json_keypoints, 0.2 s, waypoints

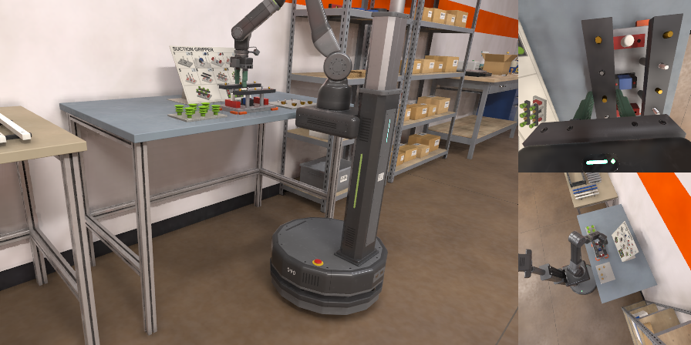R 451 199 962, 0 0 -100, -100 2 0, 40. Base. Camera -880 1415 1153, 66 -68 -33, -70 -71 5
{"arm": {"points": [450.9, 199.4, 1081.8, 480.7, 198.6, 961.8, 421.0, 199.7, 961.8]}, "base": [0.0, 0.0, 0.000]}

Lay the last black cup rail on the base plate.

{"arm": {"points": [450.4, 199.6, 1077.1, 475.3, 198.9, 957.1, 425.6, 199.8, 957.1]}, "base": [-0.1, 0.0, 0.000]}
